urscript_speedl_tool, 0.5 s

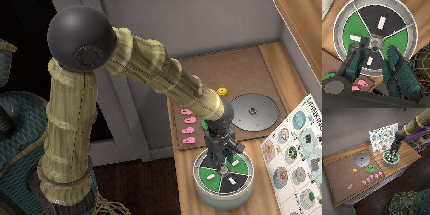R 37 978 628, 0 100 0, -88 0 -48, 36. Base. Camera 1142, -12 74 66, 99 16 0

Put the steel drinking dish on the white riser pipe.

speedl(in_tool([-0.050, -0.072, -0.047, 0.00, 0.00, -0.05]), a=5)
rq_move(174)
set_base([0.000, 0.000, 0.000])
